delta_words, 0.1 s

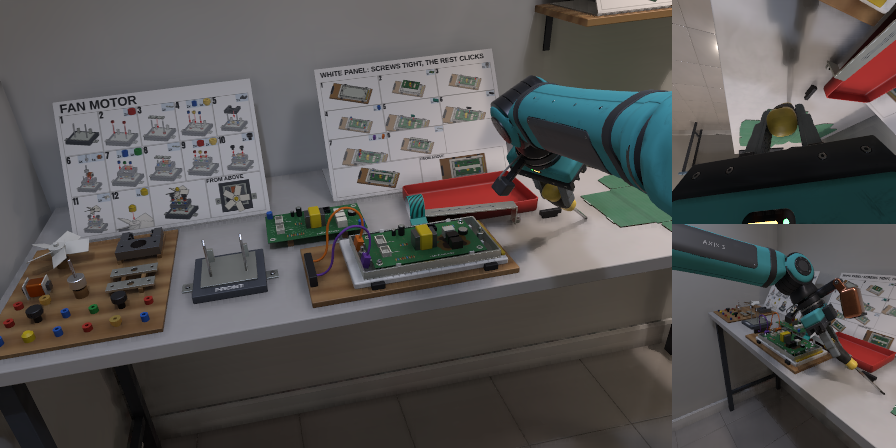R 355 460 854, 43 83 36, -65 0 76, 32. Camera 566, -4 50 87, 100 8 0

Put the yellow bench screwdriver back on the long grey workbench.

R left 17 down 41 near 14 tipnear 1 tipleft 1 close 32
